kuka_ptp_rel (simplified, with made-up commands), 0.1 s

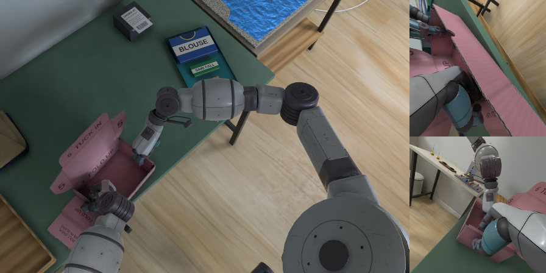R joints 93 37 -79 86 113 -58 -63, 724 -20 56, -2 17 -99, -12 98 17, 0, tips 22 46 152, 24 75 154, 9 55 83. L joints 93 50 -90 109 30 -63 -9, 755 225 16, 48 59 -64, -45 80 40, 2, tips 22 -37 136, 29 -62 132, 9 -56 79. Torso joints 449. Base. Camera 312 320 1509, 20 -35 -91, -71 -70 11

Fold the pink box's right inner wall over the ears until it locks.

R: PTP_REL {A1 -0.04, A2 0.04, A3 0.02, A4 0.01, A5 0.03, A6 0.00, A7 -0.05}
R: SET_thumb({thumb_x 0.1, thumb_y 1.7, thumb_z -0.6})
R: SET_index({index_x 0.5, index_y -2.0, index_z -0.9})
R: SET_middle({middle_x 0.0, middle_y 0.2, middle_z -1.0})
L: PTP_REL {A1 0.26, A2 0.09, A3 0.18, A4 0.30, A5 0.37, A6 -0.35, A7 -0.19}
L: GRIP(3.0)
L: SET_thumb({thumb_x 0.6, thumb_y 1.1, thumb_z -0.6})
